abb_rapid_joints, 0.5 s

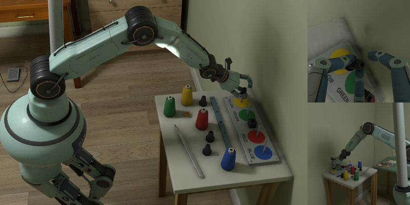R joints -25 49 81 8 -5 48, 673 333 87, 65 33 -68, 70 -61 37, 27, tips 0 -18 145, 24 14 147, -14 10 148. Torso joints 251. Base. Camera 537 -908 1198, -14 69 -71, 98 21 0
MoveAbsJ [-24.7,48.6,80.9,7.7,-4.9,47.6], vmax, fine, tool0;
g_MoveTo 26.5;
Set_thumb [0.0,-18.1,145.2];
Set_index [24.3,13.8,146.6];
Set_middle [-14.5,10.4,147.7];
Set_torso [251.1];
Set_base [0.0,0.0,0.0];

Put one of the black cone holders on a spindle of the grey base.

MoveAbsJ [-24.4,52.2,80.1,0.9,-8.1,54.4], vmax, fine, tool0;
g_MoveTo 12.0;
Set_thumb [0.0,-9.0,140.9];
Set_index [24.1,14.2,146.4];
Set_middle [-5.8,-3.7,140.9];
Set_base [-0.1,0.0,0.0];
